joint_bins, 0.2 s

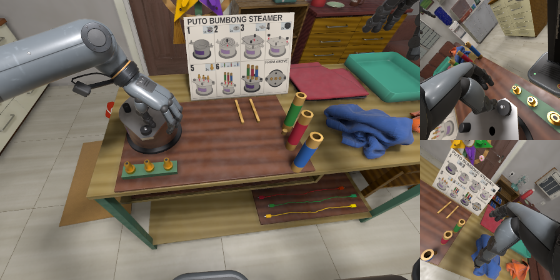R joints 50 121 -26 119 110 -67 29, 495 -382 1161, 0 0 -100, 100 0 0, 96, tips 17 -13 122, 29 106 123, 6 107 125, -18 107 121. L joints 70 70 -58 112 122 -71 -53, 495 104 949, 1 1 -100, 27 96 1, 33, tips 14 -24 123, 26 -74 124, 6 -74 124, -15 -74 121. Torso joints 575. Camera 128 -6 1325, 63 -4 -77, -6 -100 0

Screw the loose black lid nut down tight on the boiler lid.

128 127 128 128 127 127 128 255 128 128 128 128 128 128 128 128 128 128 128 128 125 133 129 136 129 131 130 91 129 129 128 128 128 128 128 128 128 128 128 128 128
